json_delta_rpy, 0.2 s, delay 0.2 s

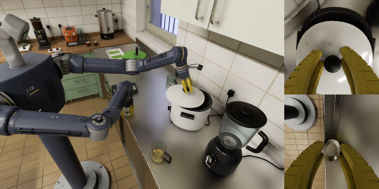R 434 266 7, 0 0 -100, 82 57 0, 35. L 825 360 248, 41 3 -91, 7 -100 -1, 40. Camera 759 -474 802, -22 76 -61, 96 28 0

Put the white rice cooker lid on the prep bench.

{"right": {"grip": 0.27}, "left": {"position": {"x": -1.3, "y": 0.7, "z": 11.1}, "grip": 0.27}}
